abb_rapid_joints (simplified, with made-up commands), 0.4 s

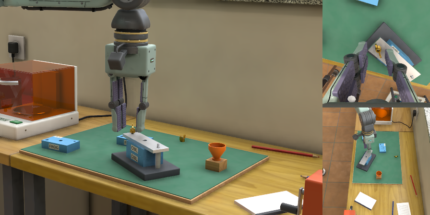R joints -59 98 86 113 81 91 95, 677 18 89, 0 0 -100, 51 -86 0, 30. Torso joints 516. Camera 52 -766 346, 65 72 -22, 75 -66 3
MoveAbsJ [-59.4,98.0,85.7,113.2,81.1,90.8,94.9], v10, fine, tool0;
g_MoveTo 30.0;
Set_torso [516.4];

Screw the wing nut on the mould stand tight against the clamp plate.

MoveAbsJ [-64.0,98.2,84.8,117.5,80.5,90.7,92.0], v80, fine, tool0;
